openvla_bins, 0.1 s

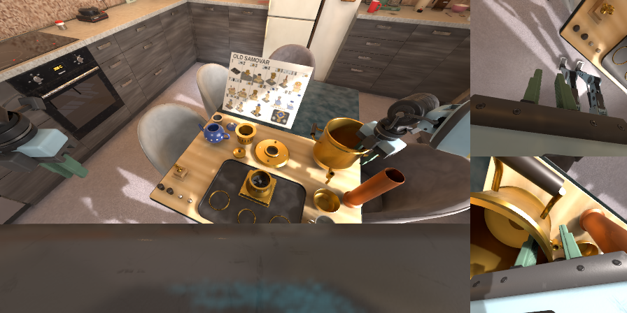R 450 1 569, 0 58 82, 36 76 -54, 35. L -383 37 373, 0 58 81, 100 -1 1, 23. Base. Head 0 54. Camera 1377, 0 -58 -81

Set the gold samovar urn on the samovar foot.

128 130 131 128 128 128 82 128 128 128 128 128 128 53 128 128 128 128 128
